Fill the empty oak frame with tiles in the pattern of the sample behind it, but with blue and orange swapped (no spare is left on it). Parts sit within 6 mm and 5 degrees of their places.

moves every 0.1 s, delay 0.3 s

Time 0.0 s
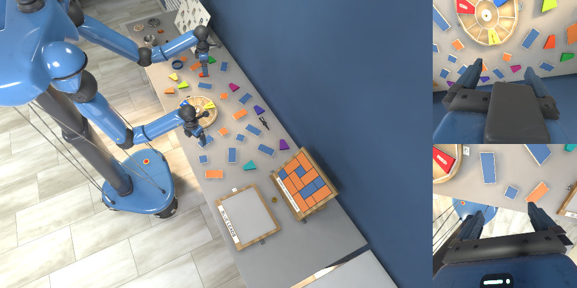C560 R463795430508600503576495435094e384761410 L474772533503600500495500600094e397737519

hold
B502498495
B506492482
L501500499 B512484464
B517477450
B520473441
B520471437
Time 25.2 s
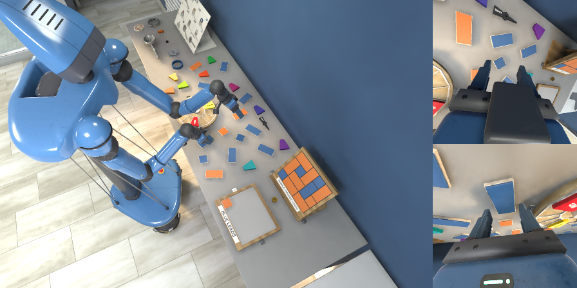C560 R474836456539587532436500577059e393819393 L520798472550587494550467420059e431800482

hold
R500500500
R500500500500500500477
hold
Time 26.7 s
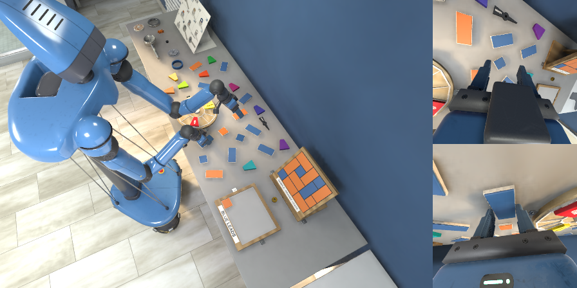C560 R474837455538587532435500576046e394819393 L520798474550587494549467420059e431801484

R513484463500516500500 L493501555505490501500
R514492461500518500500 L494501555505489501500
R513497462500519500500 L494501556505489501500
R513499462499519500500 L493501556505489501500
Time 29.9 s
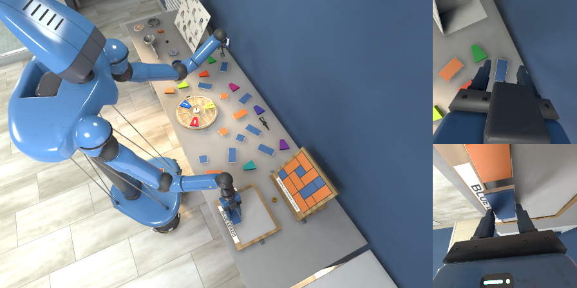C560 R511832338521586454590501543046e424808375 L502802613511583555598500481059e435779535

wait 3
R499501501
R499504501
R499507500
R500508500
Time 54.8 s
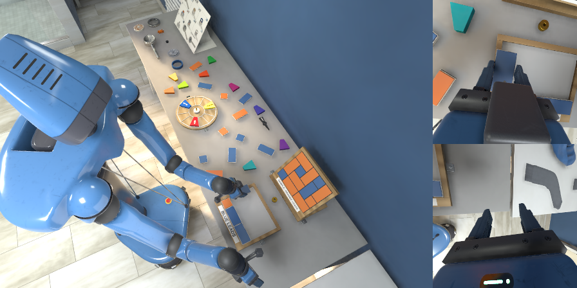C560 R528798269546587483554457427059e445800299 L522827369548585522542500409046e434808399

hold
hold
hold
L499499500
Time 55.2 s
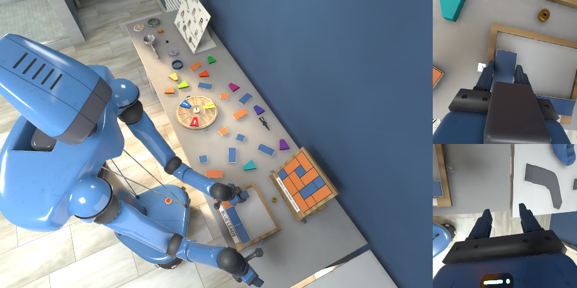C560 R528798269546587483554457427059e445800299 L521832365548585522543500410046e433808398

hold
hold
L500499500
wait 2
L500501501
L499503501
L499507501
L500508500
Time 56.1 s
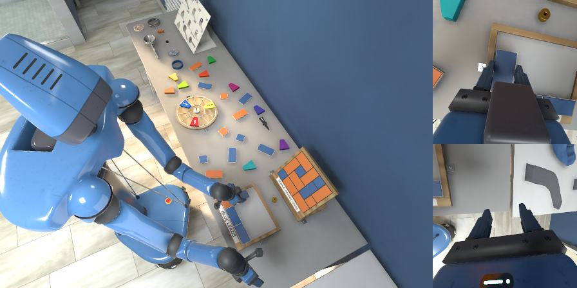C560 R528798269546587483554457427059e445800299 L521832365548585522543500410046e433808398

L500507500
L500505500
hold
L499501500500499500513
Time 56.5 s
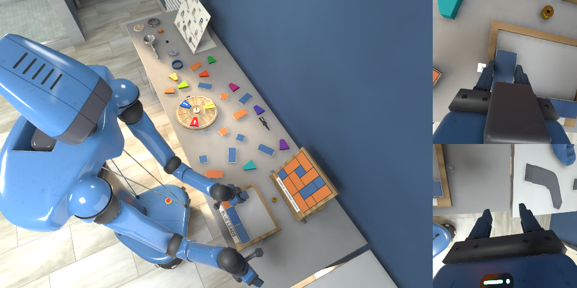C560 R528798269546587483554457427059e445800299 L521834366548585522543500410046e432808399

hold
hold
L500499500
hold
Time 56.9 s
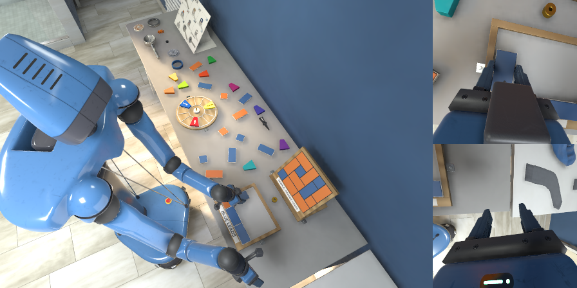C560 R528798269546587483554457427059e445800299 L521836365548585523543500410046e432809399

hold
hold
hold
L500491500
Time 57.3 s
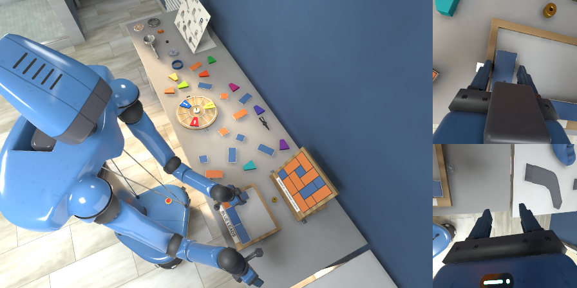C560 R528798269546587483554457427059e445800299 L521836365548585523543500410059e432809399

L501482502
L507475512498497501500
L513473524496492503500
L519480535495488504500
L523489543494486504500
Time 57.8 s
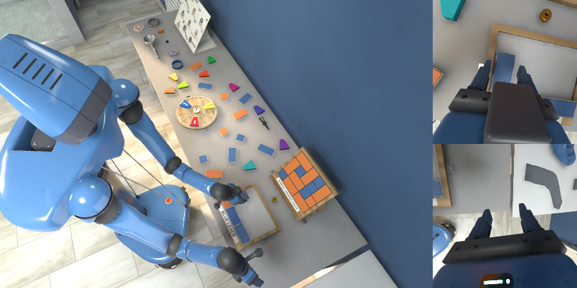C560 R528798269546587483554457427059e445800299 L521831366548585523544499410059e433808399

L522495548493485504500
L520497550492484503500
L517498551492484503500
L515499551493484503500
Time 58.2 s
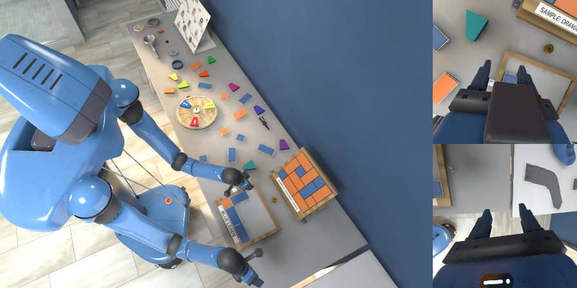C560 R528798269546587483554457427059e445800299 L531823385537590523562494422059e444804404

L513499551493484502500
L511499551492484502500
L509500552492484502500
L507500553493484502500
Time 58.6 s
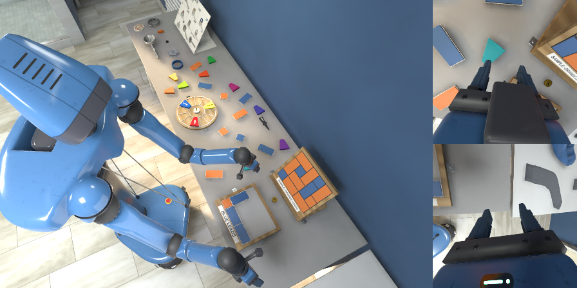C560 R528798269547587483554457427059e445800299 L538823408528594520580489441059e451801414

L504500553493484501500
L502499552492485501500
L499499553492485501500
L497500553492484500500
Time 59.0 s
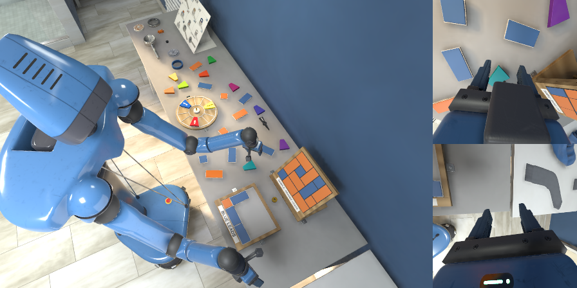C560 R528798269547587483554457427059e445800299 L541823431521597514592486464059e456798425

L495500553492484500500
L494500552493484500500
L491500552493484500500
L489501552492484500500
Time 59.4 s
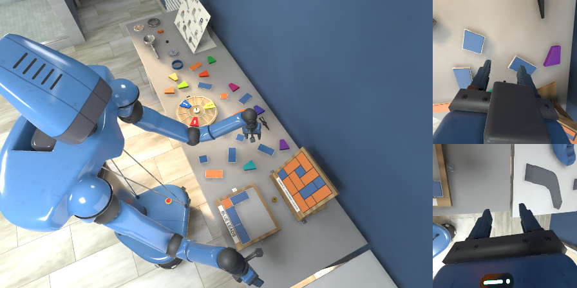C560 R528798269547587483554457427059e445800299 L541823455517598506598483489059e458796438

L487499551492484499500
L485499550493485499500
L482499550493485499500
L481499549493484498500
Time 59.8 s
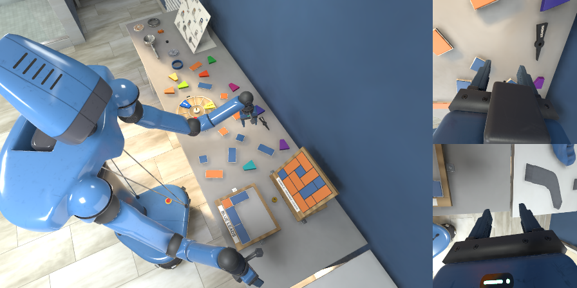C560 R528798269546587483554457427059e445800299 L536823478517599498597483515059e456793451

L479498548493484498500
L477499548493485498500
L475499547493485498500
L473500545493484498500
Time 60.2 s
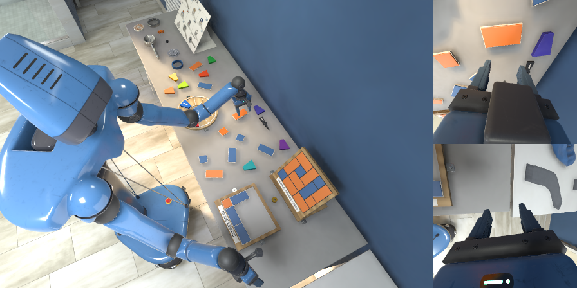C560 R528798269547587483554457427059e445800299 L528823500520598492590484540059e452791463

L471499544493484497500
L470499543493485497500
L469499543493485497500
L467500541493485497500
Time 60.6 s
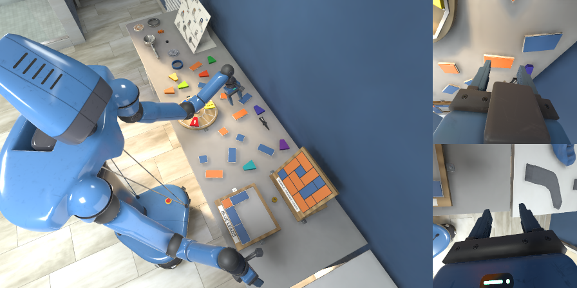C560 R528798269547587483554457427059e445800299 L518823517526596487580487559059e447790472

L465500539494485496500
L463500539494485496500
L462501537494485496500
L461502536494485496500
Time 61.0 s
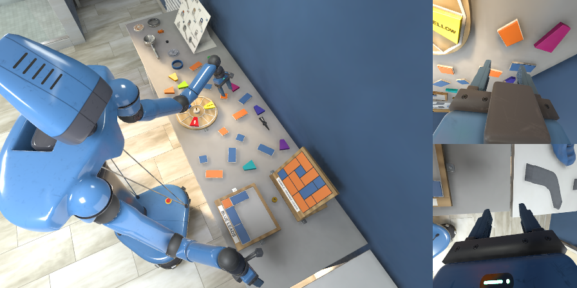C560 R528798269546587483554457427059e445800299 L502823538535592484561491579059e436788484

L460504533494485496500
L459505531494485496500
L462511528495487496500
L469518522497490497500
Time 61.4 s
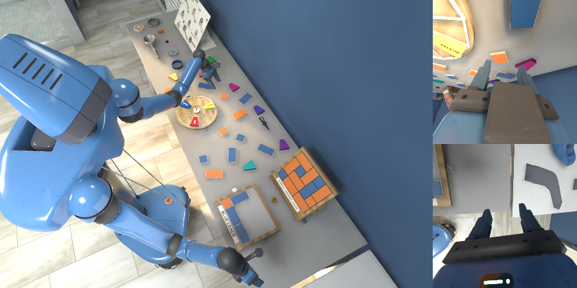C560 R528798269547587483554457427059e445800299 L484824554545588484541496591059e425786492

L482520512498494498500
L494519503
L500511500
hold
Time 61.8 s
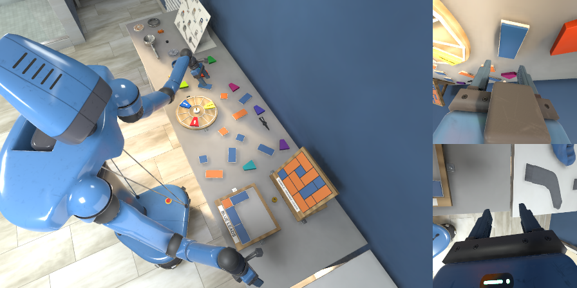C560 R528798269547587483554457427059e445800299 L471831564551585486526501597059e417786496

hold
hold
L500500500
hold
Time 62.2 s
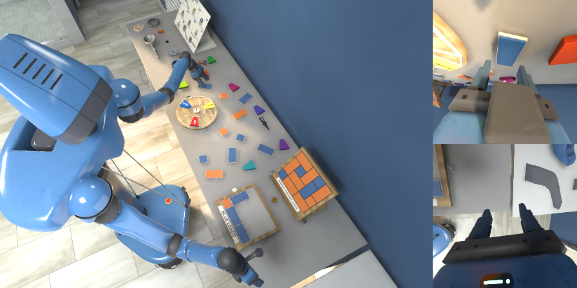C560 R528798269546587483554457427059e445800299 L471834564551585486526500597059e417786496

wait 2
L499504501501500500500
L499508502
L499511501
L500510500
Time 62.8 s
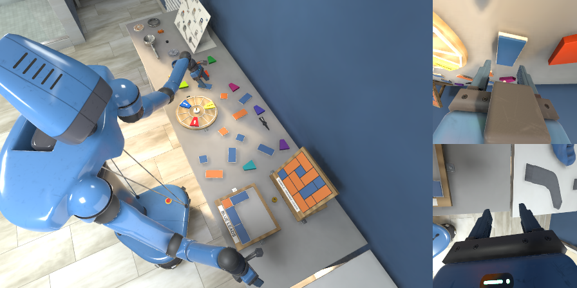C560 R528798269546587483554457427059e445800299 L471834564551585486526500597059e417786496

L500508500
L500504500
hold
hold
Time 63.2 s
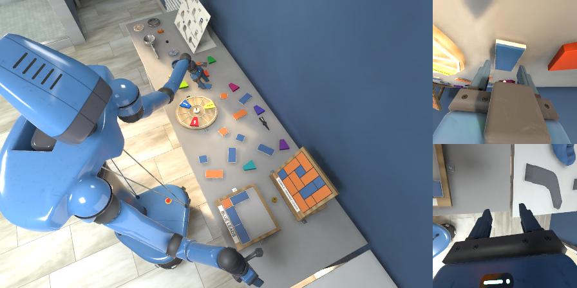C560 R528798269546587483554457427059e445800299 L471839564551585487526500597059e417786496

L500500500500500500476
L500500500
hold
hold
hold
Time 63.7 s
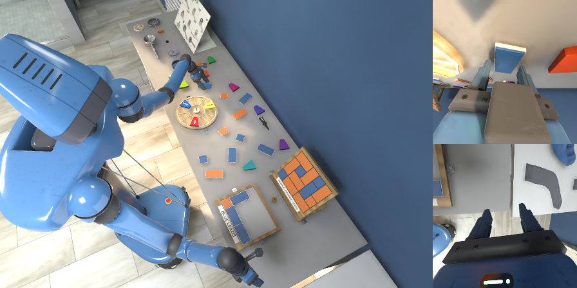C560 R528798269546587483554457427059e445800299 L471839564551585487526500597058e417785496

hold
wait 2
L500491500
L501481499
L508471495500501500500
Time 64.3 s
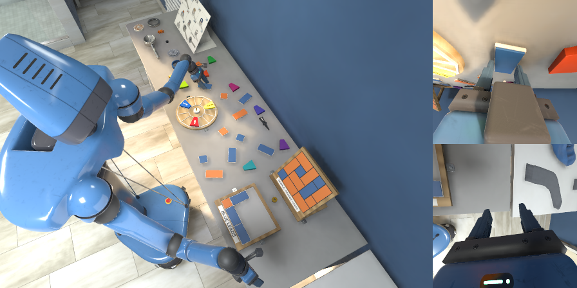C560 R528798269546587483554457427059e445800299 L471839564551585487526500597046e417785496

L518466489500502500500
L530473482500504501500
L540485474500505501500
L545492470500505501500
